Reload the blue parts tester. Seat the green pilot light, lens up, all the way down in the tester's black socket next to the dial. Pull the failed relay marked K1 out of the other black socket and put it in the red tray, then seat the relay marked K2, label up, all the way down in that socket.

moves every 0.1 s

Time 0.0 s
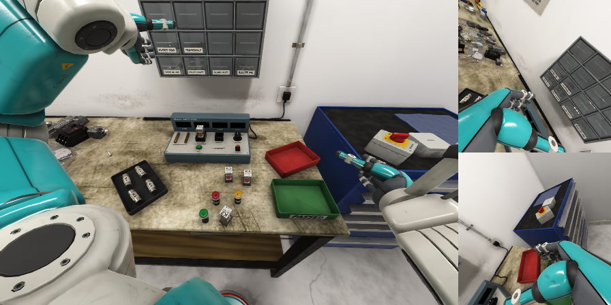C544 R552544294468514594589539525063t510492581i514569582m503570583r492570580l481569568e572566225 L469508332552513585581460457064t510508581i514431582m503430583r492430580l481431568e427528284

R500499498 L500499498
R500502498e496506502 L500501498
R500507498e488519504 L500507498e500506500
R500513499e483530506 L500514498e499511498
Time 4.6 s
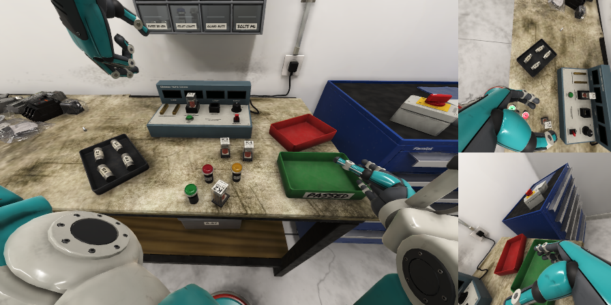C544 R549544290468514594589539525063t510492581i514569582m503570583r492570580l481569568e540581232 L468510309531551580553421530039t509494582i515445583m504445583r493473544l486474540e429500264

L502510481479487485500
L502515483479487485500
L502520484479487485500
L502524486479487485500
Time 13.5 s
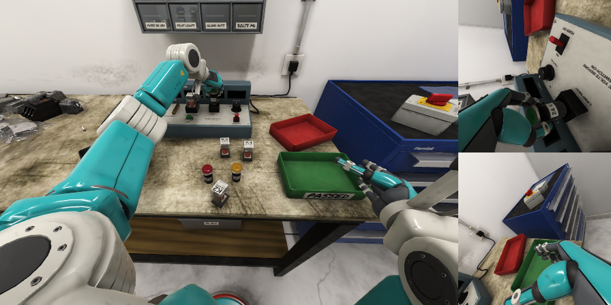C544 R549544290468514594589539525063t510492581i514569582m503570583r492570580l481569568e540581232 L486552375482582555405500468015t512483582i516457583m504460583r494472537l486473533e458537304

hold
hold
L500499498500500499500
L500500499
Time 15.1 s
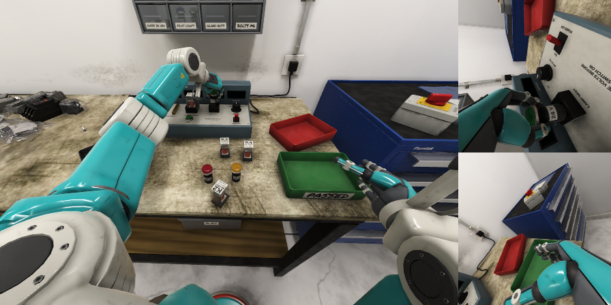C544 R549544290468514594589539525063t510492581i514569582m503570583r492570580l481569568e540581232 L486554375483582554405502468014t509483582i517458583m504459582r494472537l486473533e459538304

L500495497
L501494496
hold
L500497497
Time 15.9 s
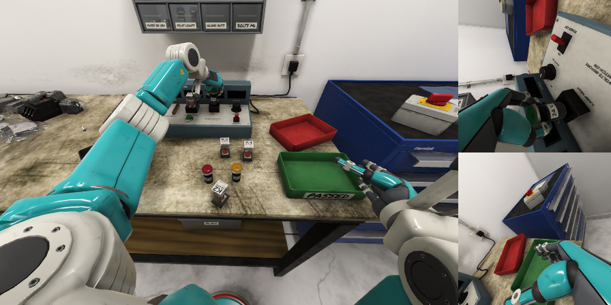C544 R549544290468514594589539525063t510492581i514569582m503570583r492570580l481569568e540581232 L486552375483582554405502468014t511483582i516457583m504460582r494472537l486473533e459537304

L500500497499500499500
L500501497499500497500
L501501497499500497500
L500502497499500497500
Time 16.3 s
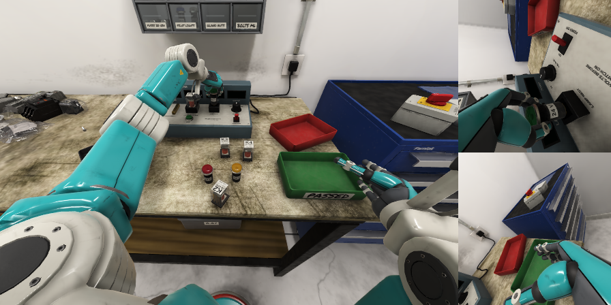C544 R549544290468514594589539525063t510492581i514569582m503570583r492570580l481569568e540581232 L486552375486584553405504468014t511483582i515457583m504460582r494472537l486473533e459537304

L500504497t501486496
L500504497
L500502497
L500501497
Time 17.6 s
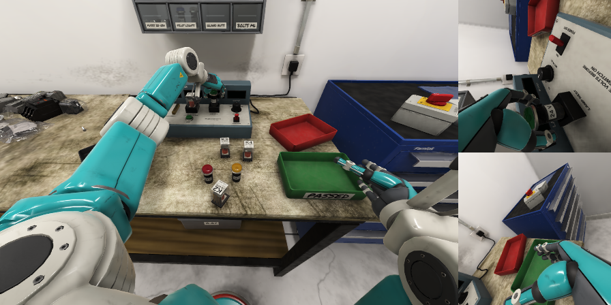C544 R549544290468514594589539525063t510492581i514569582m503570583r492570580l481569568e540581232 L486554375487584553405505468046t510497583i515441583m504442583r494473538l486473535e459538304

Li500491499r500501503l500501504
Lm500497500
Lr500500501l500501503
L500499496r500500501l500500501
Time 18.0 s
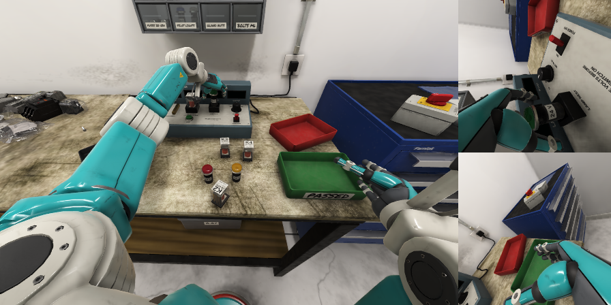C544 R549544290468514594589539525063t510492581i514569582m503570583r492570580l481569568e540581232 L486554375487584553405505468057t510502582i515436582m504436583r494474541l486474539e459538304

L498498494r500500501
L497499493r500500501
L497501493r500500502
L498504495
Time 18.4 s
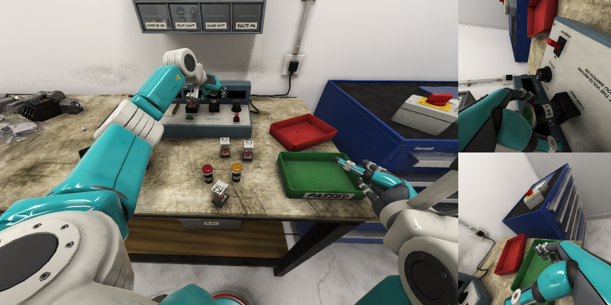C544 R549544290468514594589539525063t510492581i514569582m503570583r492570580l481569568e540581232 L485554374487584553405506468057t510502582i515436582m504436583r494474543l486474539e456539303

L499507497
L499509498l500500501
L499511499
L498512500
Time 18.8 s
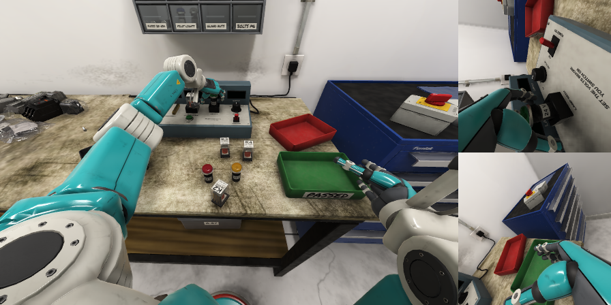C544 R549544290468514594589539525063t510492581i514569582m503570583r492570580l481569568e540581233 L485558374487584553405506468057t510502582i515436582m504436583r494473543l486474540e456540303

L499512500
L499511499
L500509498r499500501
L500507498
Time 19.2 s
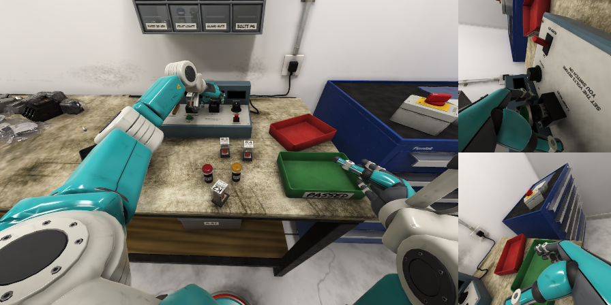C544 R549544290468514594589539525063t510492581i514569582m503570583r492570580l481569568e540581233 L485560375488584553405506468057t510502582i515436582m504436583r494473543l486474540e455542303

Lr499501501
hold
hold
L499502499
L500495497r499501501
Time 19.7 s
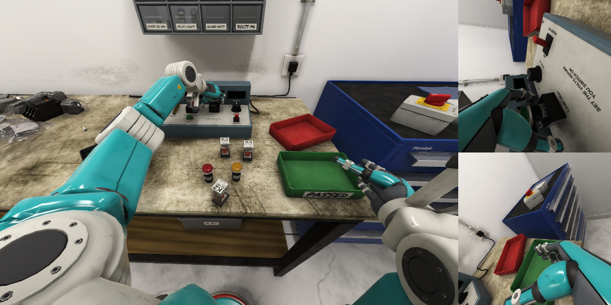C544 R549544291468514594589539525063t510492581i514569582m503570583r492570580l481569568e540581233 L485560375488584553405506468057t510502582i515436582m504436583r493473543l486474540e456541304

L503484494
L504472490t500495500i500506500m500504499
L502462484502502501500r501500500
L496457481504504502500t500495500i500506500m500505500
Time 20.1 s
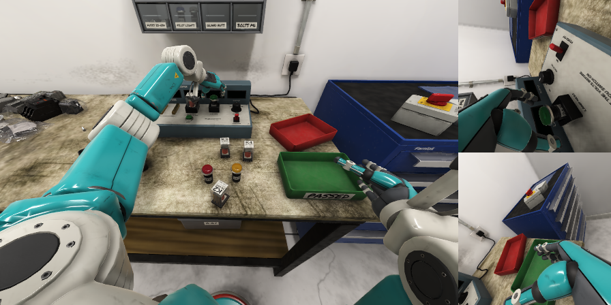C544 R549544290468514594589539525063t510492581i514569582m503570583r492570580l481569568e540581232 L486552372487584553405505468052t510500582i515439582m504438583r493474544l485474540e454538302

L485462484507508502500t499495500m500505500
L475473490510512503500t500495500i500504500m500503500r500499499l501500499
L470492494512514504500t500497500i501501500m500503500
L470508494512514504500t500495500i500503500m500503500
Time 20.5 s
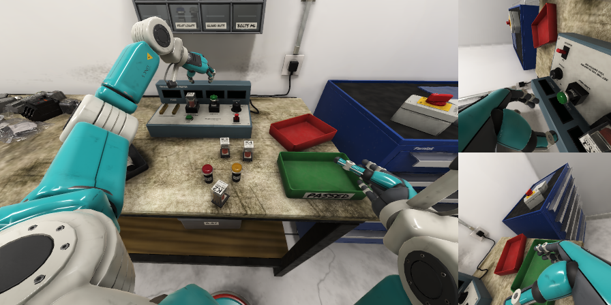C544 R549544290468514594589539525063t510492581i514569582m503570583r492570580l481569568e540581232 L479539368492577564402505482041t510494582i515445582m504443582r494474544l486474539e446536300

L473517494511513504500t499500500i500499500m500501500
L477520495510511503500t500501500
L484517496507507502500
L491511496504504501500
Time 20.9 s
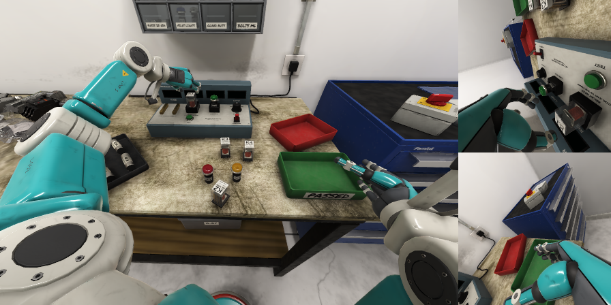C544 R549544290468514594589539525063t510492581i514569582m503570583r492570580l481569568e540581232 L468546367501565576400501501040t510494582i515444582m504444582r494473543l486474539e437537294

L496506497502502501500
hold
hold
hold
L500502500
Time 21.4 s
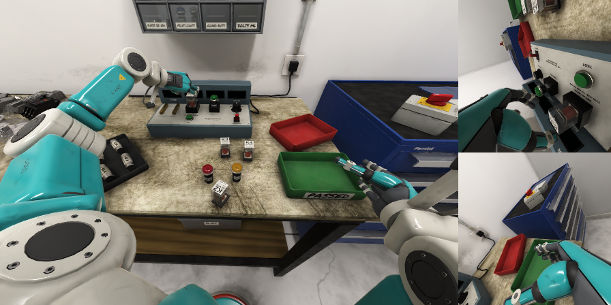C544 R549544290468514594589539525063t510492581i514569582m503570583r492570580l481569568e540581232 L467548366502564577400500502040t510494582i515444582m504444582r494473543l486474539e435537293

L500506503
L500511507
L500515511500501500500
L500515512
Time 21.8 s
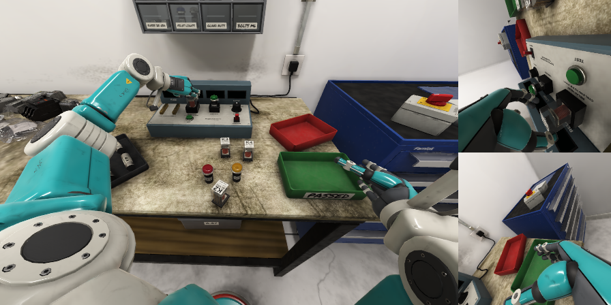C544 R549544290468514594589539525063t510492581i514569582m503570583r492570580l481569568e540581232 L466552370502564577400500503040t510494582i515444582m504444582r494473543l486474539e439540295

L500513510t500499500i500501500
L500509507t500492500i500504501m500503500
L501505504t500498500i500503500
L501502500t500492499i500504500m500504500
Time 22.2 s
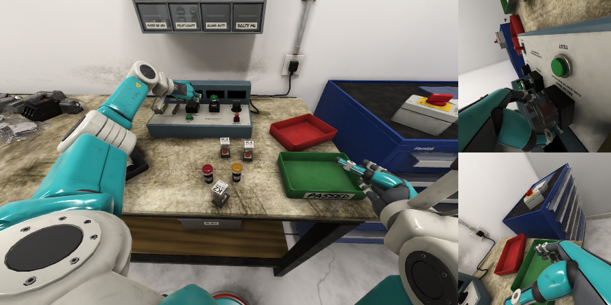C544 R549544290468514594589539525063t510492581i514569582m503570583r492570580l481569568e540581232 L466557375502564576400500503033t510490582i515447583m504446582r494473543l486474539e445541299

Lt500502500i501500500m500501500
Li500499500
Lt500496500i500505500m500505500
Lt500495500i500505500m500505500
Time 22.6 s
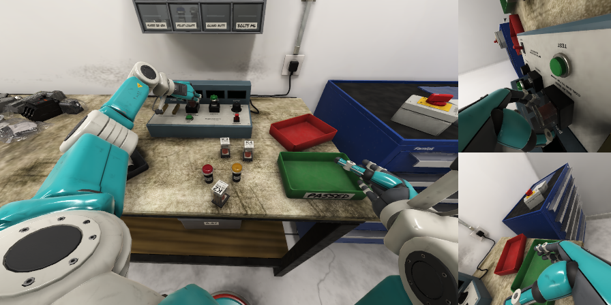C544 R549544290468514594589539525063t510492581i514569582m503570583r492570580l481569568e540581232 L466557375502564576400500503032t510490582i516448583m504448582r494473543l486474539e445541299

Li500505500m500505500
Lt500496500i500499500m500499500
Li500502500m500502500
Lt501489497i499507498m500506498r500500499
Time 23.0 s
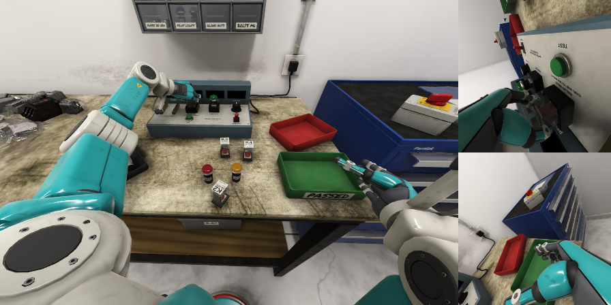C544 R549544290468514594589539525063t510492581i514569582m503570583r492570580l481569568e540581232 L466557375502564576400500503026t510485582i516450583m504450583r494473543l486474539e445541299

Lt501482494i499512497m500511496r500500498l500500498
Lt502481493i499513497m500512496
Lt502480493m499512496r500500498
L500499497r500500498l500500498
hold
Lr500500498
hold
Lr500500498l500500499
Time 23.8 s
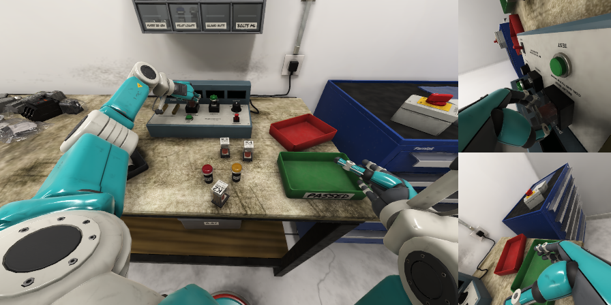C544 R549544290468514594589539525063t510492581i514569582m503570583r492570580l481569568e540581232 L466557375502564576400500503023t510483582i516451583m504451582r494473539l486474535e445541299

L500496497
L500492497
L500487497
L501482496
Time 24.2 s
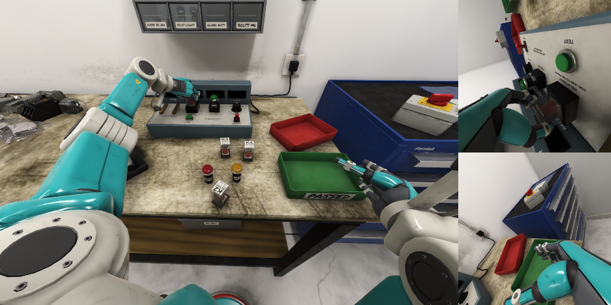C544 R549544290468514594589539525063t510492581i514569582m503570583r492570580l481569568e540581232 L466554375502565576400500503022t513484582i516451583m504452582r494473538l486474535e446540299

L503476495t498480492i498512497m500510497r500499499l500499499
L505468492
L515470486500502500500
L531481478500504500500
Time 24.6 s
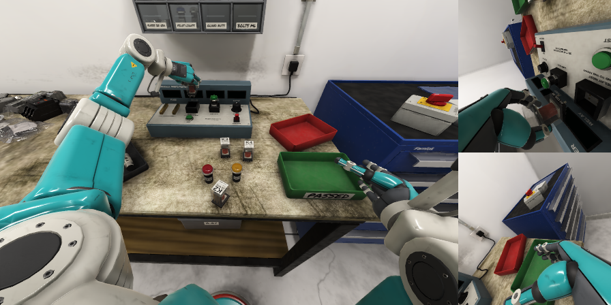C544 R549544290468514594589539525063t510492581i514569582m503570583r492570580l481569568e540581232 L471543372504564576400500505022t510484582i515452583m504452583r494473537l486473534e446536299

L543489470500506500500
L547492466500507500500
L548493467500507500500
L549496469500506500500
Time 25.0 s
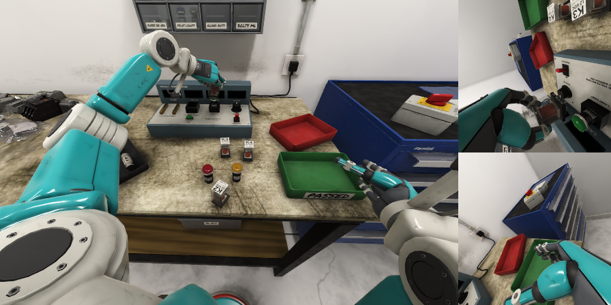C544 R549544290468514594589539525063t510492581i514569582m503570583r492570580l481569568e540581232 L491540359510564576401499514022t509484582i515452583m504452583r494473537l486473534e443538298

L551499473500506499500
L552503477500507499500
L553507481500507500500
L553511485500507500500e532505511
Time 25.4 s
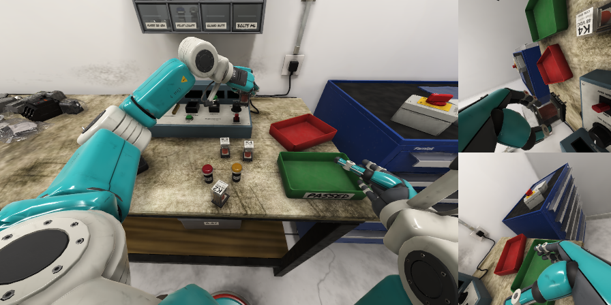C544 R549544290468514594589539525063t510492581i514569582m503570583r492570580l481569568e540581232 L513542351518565574403500523022t509484582i515452583m504452583r494473537l486473534e451540301

L553514489501506500500
L553517493501506500500
L553520495500506500500
L552521496500506500500
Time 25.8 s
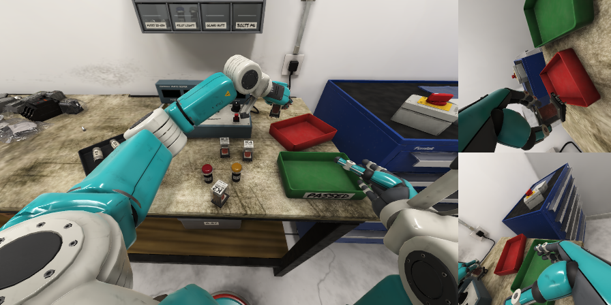C544 R549544290468514594589539525063t510492581i514569582m503570583r492570580l481569568e540581232 L535550349524564573405500532022t509484582i515452583m504452583r494473537l486473534e466543304

L547522496500506500500
L539523496500505500500t503480493r499499500
L526521497
L512516497
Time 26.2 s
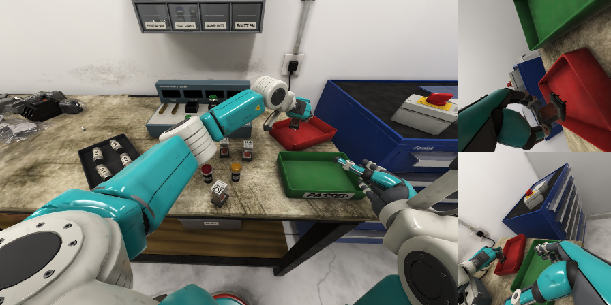C544 R549544290468514594589539525063t510492581i514569582m503570583r492570580l481569568e539581232 L549558349528565571407500537023t510484582i515452583m504452583r493472537l486473534e480545303

L503510498
L500505498
hold
hold
hold
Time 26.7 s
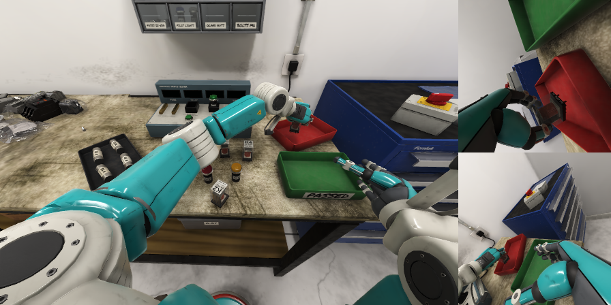C544 R549544290468514594589539525063t510492581i514569582m503570583r492570580l481569568e539581232 L550562349528564571407500537023t510484582i515452583m504452583r493472537l486473534e481547302

L499505497501501500500
L499511497501502499500
L499516497
L499517498500501500500
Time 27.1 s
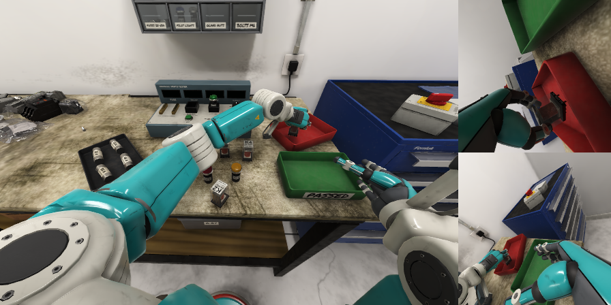C544 R549544290468514594589539525063t510492581i514569582m503570583r492570580l481569568e539581232 L550566349530564571408500538023t510484582i515452583m504452583r493472537l486473534e481549302

L499514497
L500508497
hold
L499500497t501484495i500508498m500508497
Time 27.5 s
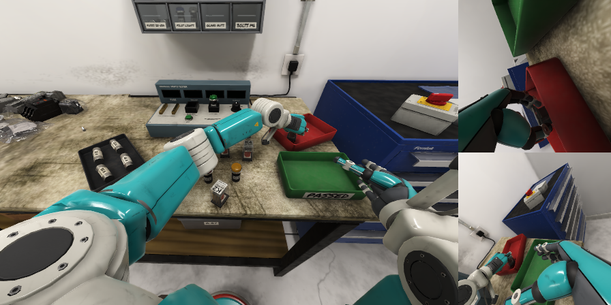C544 R549544290468514594589539525063t510492581i514569582m503570583r492570580l481569568e539581232 L550570349530564571408500539023t510484582i515452583m504452583r493472537l486473534e481551301

L499500498t500495499i500503499m500503499
Lt500501500i500499500m500499500
Lt501503500i500496500m500497500
Lt501504500i500494500m500495500
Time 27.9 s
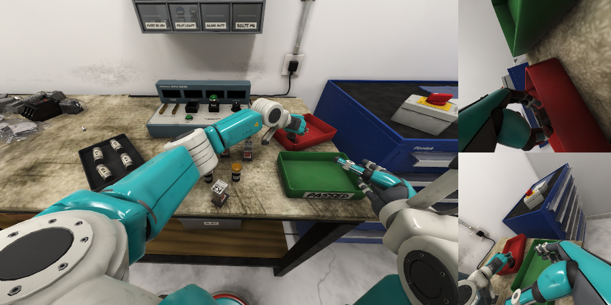C544 R549544290468514594589539525063t510492581i514569582m503570583r492570580l481569568e539581232 L550570349530564571408500539026t509486582i516451582m504451583r493472537l486473534e481551301

Lt501508500i500493500m500493500r500502502l500500502
Lt500506500i500497500m500496500r500501504l500501502
Lt500503500l500501504
L499498496t500502500i500499500m500499500r500500502
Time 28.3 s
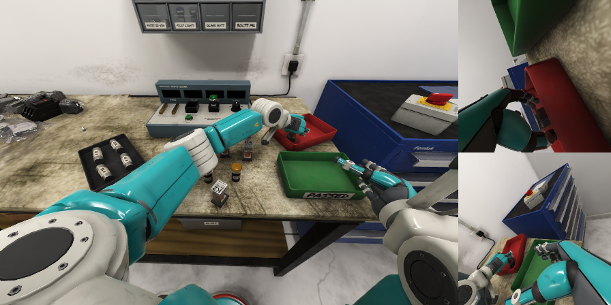C544 R549544290468514594589539525063t510492581i514569582m503570583r492570580l481569568e539581232 L550570349530564571408500539038t510493582i516445583m504445583r493473540l485474536e481551301

L498495494i500499500r500500501
L496490490r500500501
L494481484l501500501
L491474479500502500500t500504500i500496500m500496500r500500501
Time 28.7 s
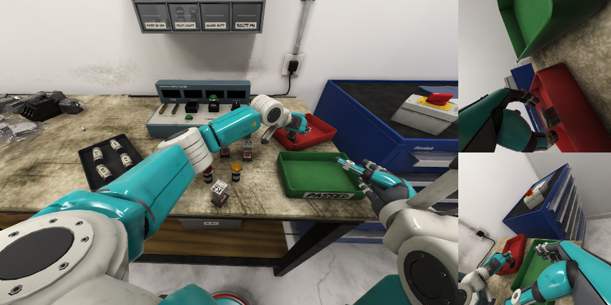C544 R549544290468514594589539525063t510492581i514569582m503570583r492570580l481569568e539581232 L549566345530564571408500539040t510494582i516444583m504444583r493473542l485474538e477550302

L484474477500509502500r500500501
L477478477499517505500r500500501l500500501
L473485479498524507500
L473492482498527508500r500500501
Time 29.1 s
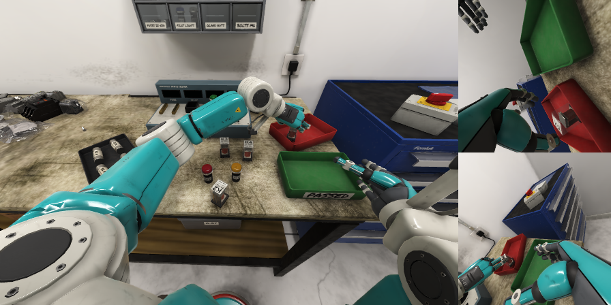C544 R549544290468514594589539525063t510492581i514569582m503570583r492570580l481569568e539581232 L542558338538566564416496554047t510498582i516441583m504441583r493473543l486474539e468547304

L473496484497528508500
L473496484497528508500
L472495482498528508500
L471496480498528509500
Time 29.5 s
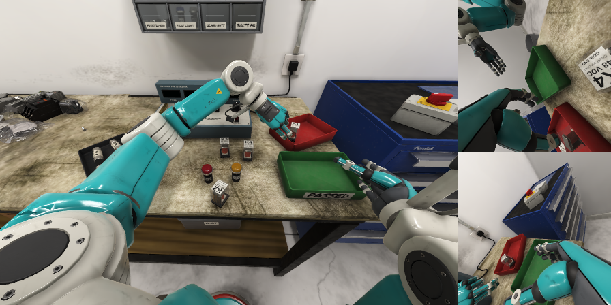C544 R549544290468514594589539525063t510492581i514569582m503570583r492570580l481569568e540581232 L529556330553575540449490586048t510498582i516440583m504440583r493473543l486474539e464545304

L469496478497528509500
L467496476497528508500
L466497473498528508500
L465497471498527509500
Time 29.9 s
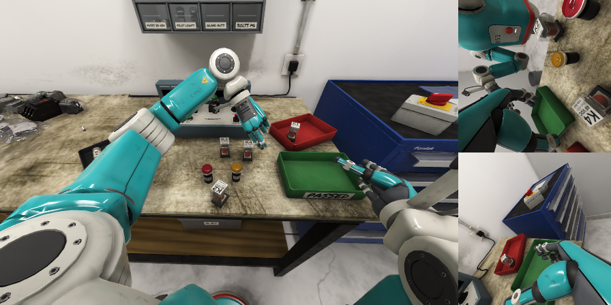C544 R549544290468514594589539525063t510492581i514569582m503570583r492570580l481569568e540581232 L516555319555582515489489599048t510498582i516440583m504440583r493473543l486474539e459543303

L464496469498527509500e484493497
L462496468497528509500e480487496
L462497467497528509500e480487495
L464498467497527508500e481490494
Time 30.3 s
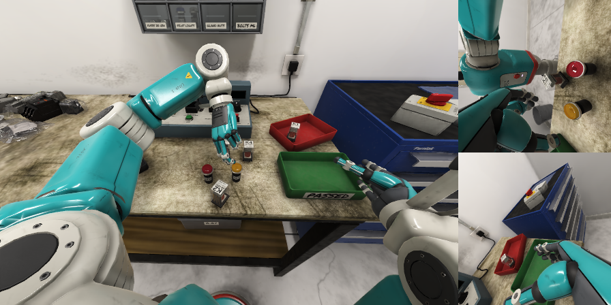C544 R549544290468514594589539525063t510492581i514569582m503570583r492570580l481569568e540581232 L502554308547588494525493597048t510498582i516440583m504440583r493473543l486474539e451538302

L470505470498523507500e484495494
L479512475498518506500e488498495
L490514484499510504500e494502497
L498511492500504501500
